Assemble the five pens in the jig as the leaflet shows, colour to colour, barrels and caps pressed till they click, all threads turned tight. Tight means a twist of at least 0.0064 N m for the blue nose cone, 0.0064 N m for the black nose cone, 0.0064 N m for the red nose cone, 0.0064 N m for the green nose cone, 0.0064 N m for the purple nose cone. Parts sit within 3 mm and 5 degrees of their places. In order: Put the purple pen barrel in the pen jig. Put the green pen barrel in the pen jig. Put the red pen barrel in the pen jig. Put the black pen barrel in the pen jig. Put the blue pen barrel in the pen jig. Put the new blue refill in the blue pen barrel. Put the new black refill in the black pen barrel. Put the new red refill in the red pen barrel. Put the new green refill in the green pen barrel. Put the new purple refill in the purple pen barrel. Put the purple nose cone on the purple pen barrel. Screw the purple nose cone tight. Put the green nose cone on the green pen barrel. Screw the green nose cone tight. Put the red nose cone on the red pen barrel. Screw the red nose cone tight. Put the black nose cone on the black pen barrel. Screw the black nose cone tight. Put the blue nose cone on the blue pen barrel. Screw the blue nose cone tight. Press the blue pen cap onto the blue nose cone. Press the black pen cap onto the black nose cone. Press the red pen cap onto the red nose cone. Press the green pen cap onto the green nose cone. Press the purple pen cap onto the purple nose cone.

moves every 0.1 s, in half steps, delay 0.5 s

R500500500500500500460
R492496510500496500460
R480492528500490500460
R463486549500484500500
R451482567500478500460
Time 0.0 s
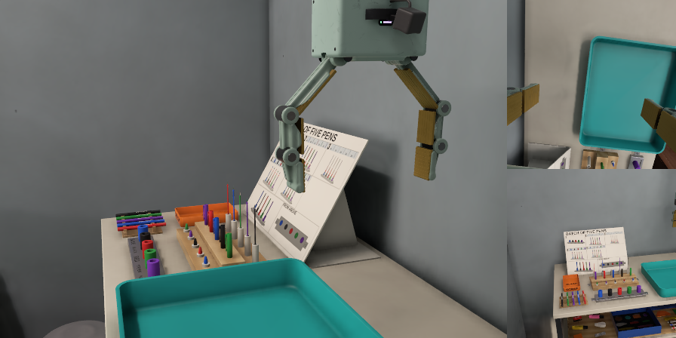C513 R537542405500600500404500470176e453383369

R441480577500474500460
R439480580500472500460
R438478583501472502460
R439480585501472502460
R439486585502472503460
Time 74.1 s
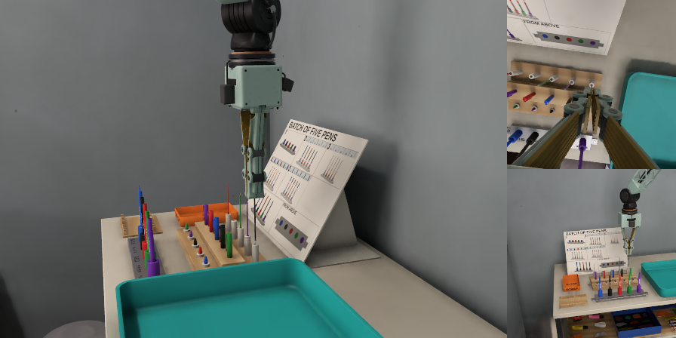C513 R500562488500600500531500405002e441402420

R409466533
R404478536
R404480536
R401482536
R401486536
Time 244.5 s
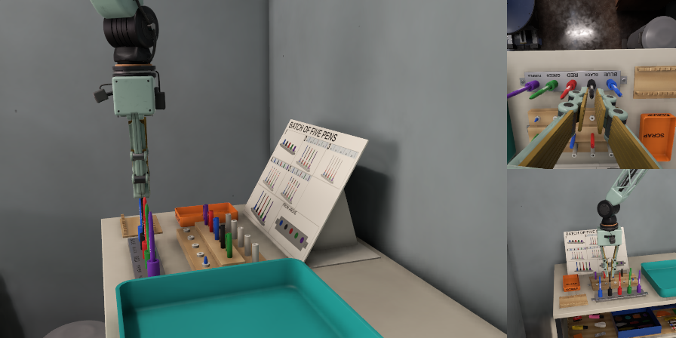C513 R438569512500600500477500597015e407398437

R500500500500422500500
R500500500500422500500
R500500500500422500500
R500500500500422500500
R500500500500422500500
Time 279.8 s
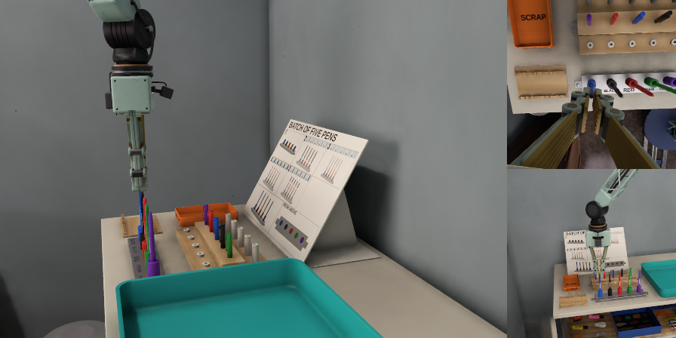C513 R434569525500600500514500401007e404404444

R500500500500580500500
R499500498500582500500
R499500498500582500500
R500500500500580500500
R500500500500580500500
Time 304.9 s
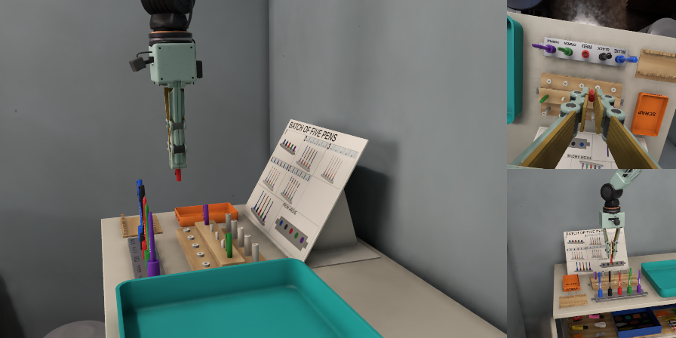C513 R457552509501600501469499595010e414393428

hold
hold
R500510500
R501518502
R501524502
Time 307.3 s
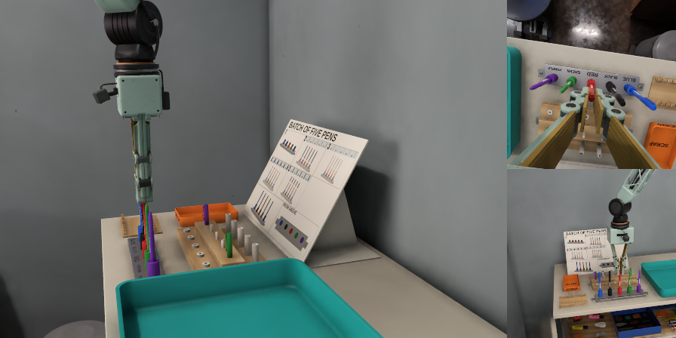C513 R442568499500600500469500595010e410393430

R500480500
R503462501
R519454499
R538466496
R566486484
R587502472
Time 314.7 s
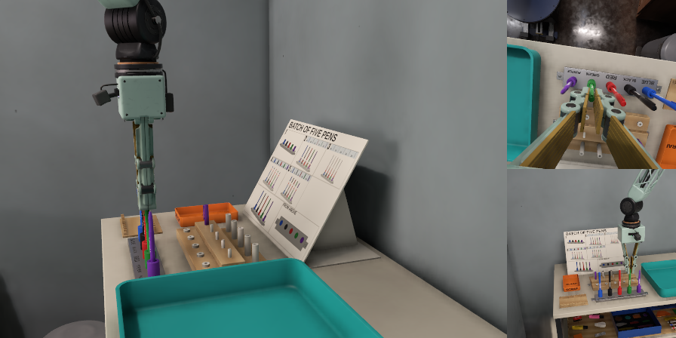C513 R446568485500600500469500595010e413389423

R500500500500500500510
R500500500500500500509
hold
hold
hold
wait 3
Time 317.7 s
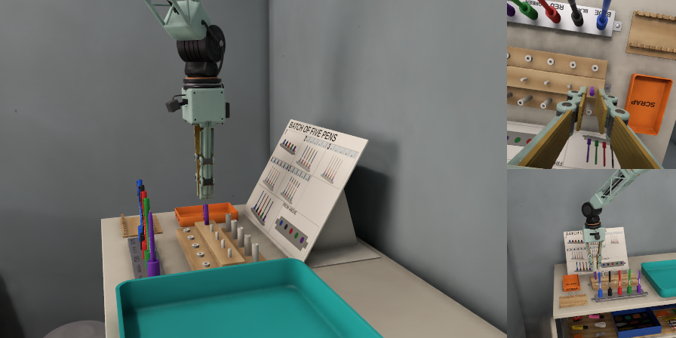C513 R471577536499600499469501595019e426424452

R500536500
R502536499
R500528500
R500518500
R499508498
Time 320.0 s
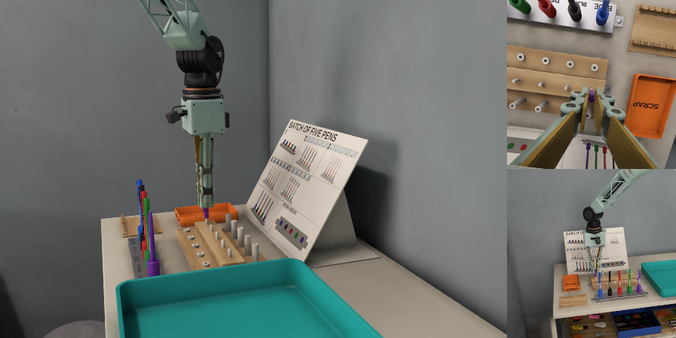C513 R470581536500600500469500595010e427426453

R477448424
R474466411
R470484407
R471496404
R473502403
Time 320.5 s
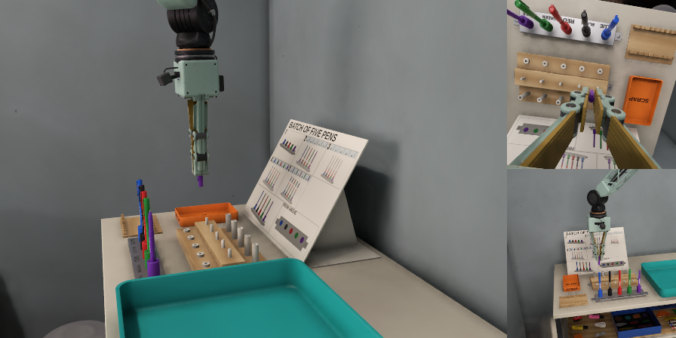C513 R468559528501600501469499595010e422410442

R471502401
R470500402
R471502404
R473502410
R477504419
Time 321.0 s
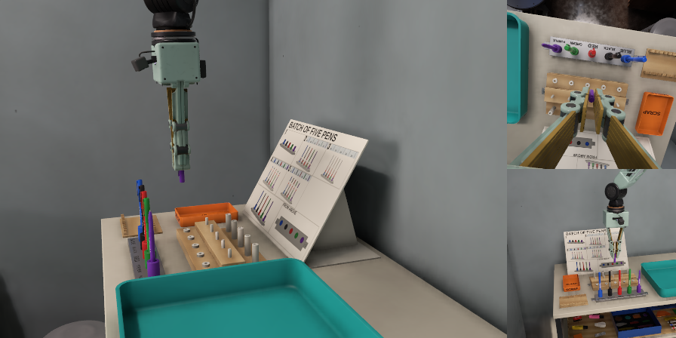C513 R461552506501600502469498595010e416392426

R485514445
R492522474
R497520492
hold
hold
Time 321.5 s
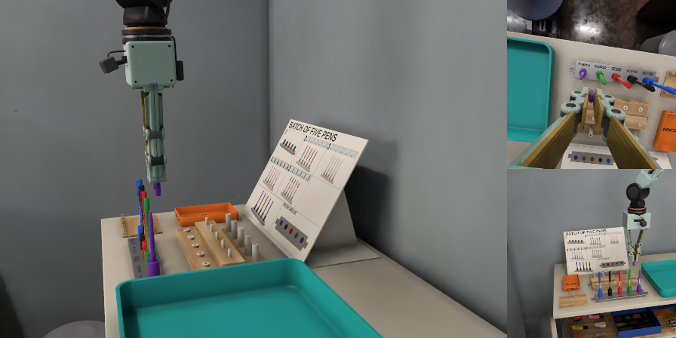C513 R452553478501600502469498595010e412380411

hold
R499508503
R499518503
R501524502
R500524500
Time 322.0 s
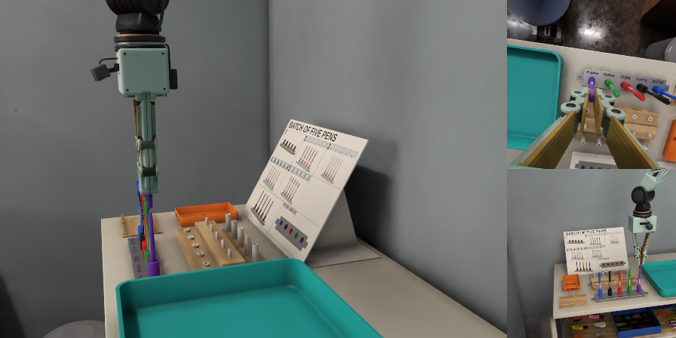C513 R451556472500600500469500595010e412380409

R500526500
R500528500
R500526500
R499524498
R499520498
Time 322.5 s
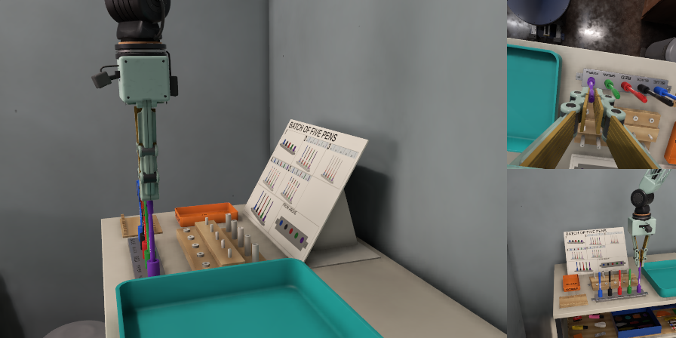C513 R451559473500600500469500595010e413381412

R500514500
R500508500
R500508500
hold
hold
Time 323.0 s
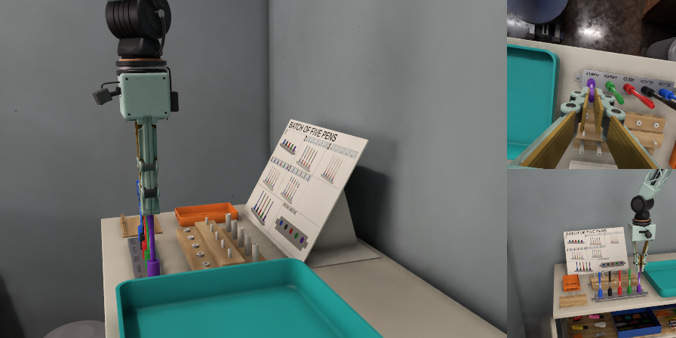C513 R451567472500600500469500595010e416385416

R500504500
R500500500500500500510
R500500500500500500509
hold
hold
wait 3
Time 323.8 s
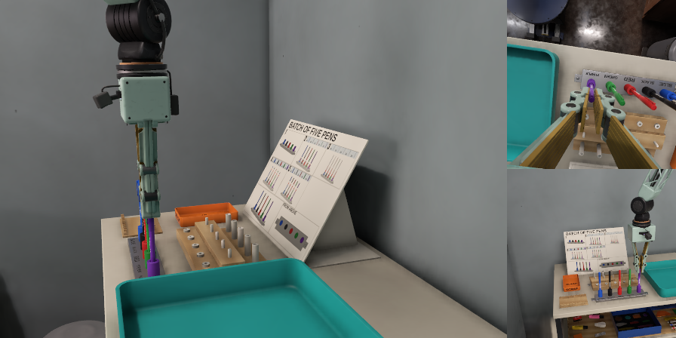C513 R451568473500600500469500595010e416386416

hold
R500480500
R500460500
R500444500
R498438501500500500540
R490420507500500500540
R480408516498500501540
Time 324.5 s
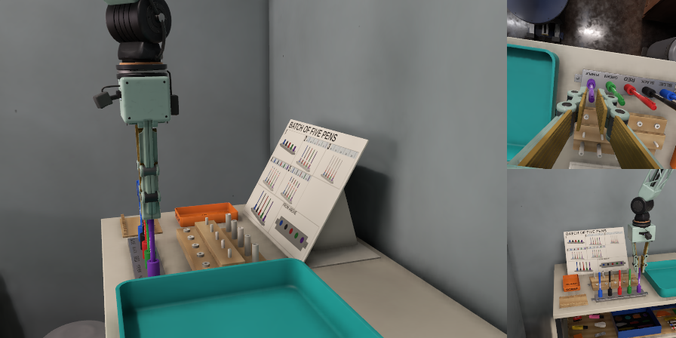C513 R451568472500600500469500595019e416386416

R463414530498500501540
R448426540498500501540
R441432545498500501540
R444440543498500501540
R459456533499500503540
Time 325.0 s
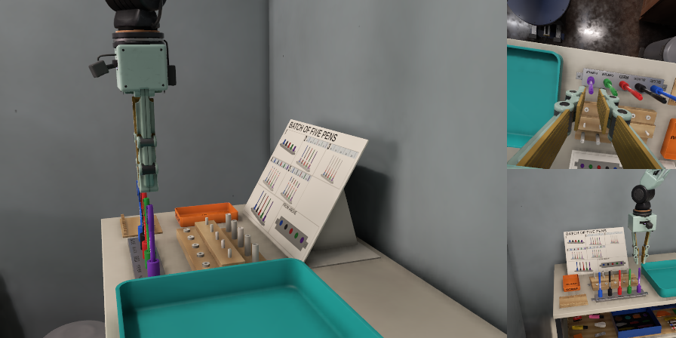C513 R450555473500600500469500595024e410377407

R474472522501500502540
R488488511501500502540
R495496503501500502540
R500500500501500502531
hold
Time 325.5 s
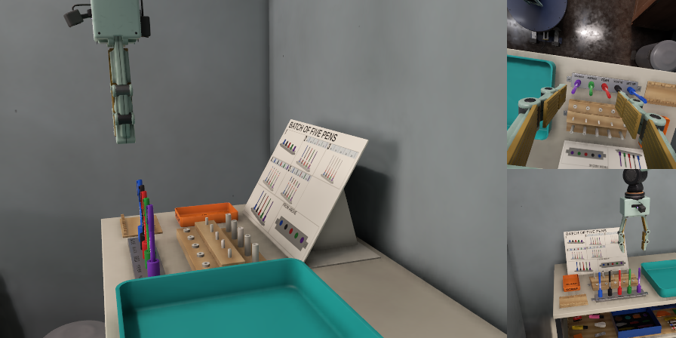C513 R438533482501600500469500595095e397371401

R500502500
hold
hold
hold
hold
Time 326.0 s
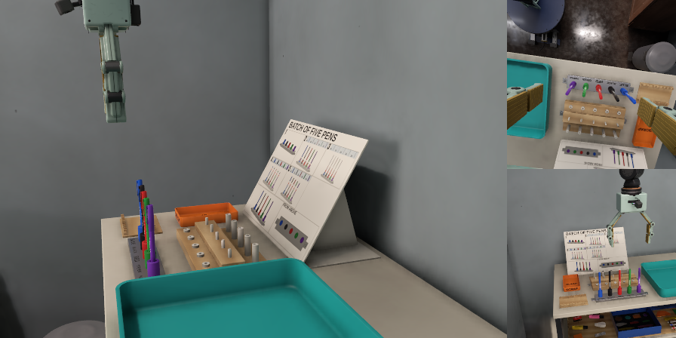C513 R433527486501600500469500595174e395370401

hold
hold
hold
hold
hold
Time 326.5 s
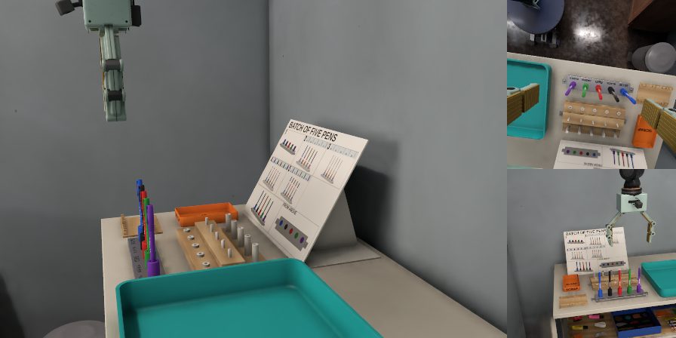C513 R433527486500600500469500595176e395370401

hold
hold
hold
hold
hold
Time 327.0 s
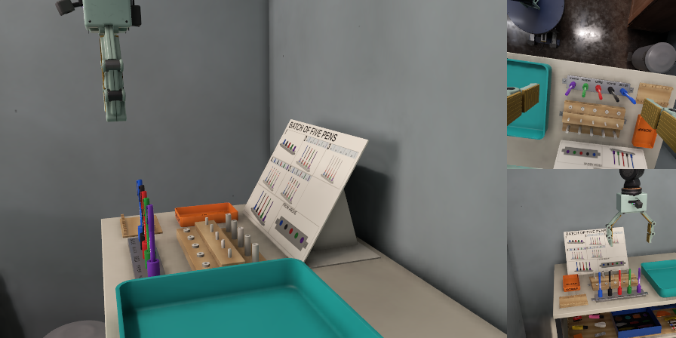C513 R433527486500600500469500595176e395370401

done
